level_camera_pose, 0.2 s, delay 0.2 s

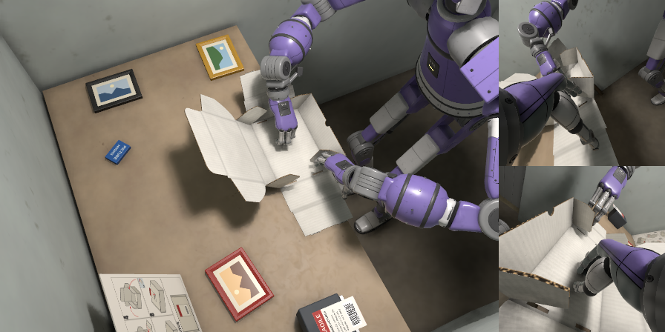R 103 1274 744, -10 99 -4, 35 0 -94, 20, tips 15 29 124, 21 62 124, 4 66 125, -13 67 122. L 243 1238 574, -10 100 1, 41 5 -91, 96, tips 15 12 123, 21 -104 125, 4 -105 125, -13 -107 122. Base. Camera 2092, 0 90 44, 100 0 0
R526818436490599496535500406020t500500500i500500500m500500500r500500500 L561810393490600501541505409096t500500500i500500500m500500500r500500500 B500500500

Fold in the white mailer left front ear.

R526821436490599496536499407020t502501501i500503500 L560813403490600500542504409096t500499501i500497499r501500500
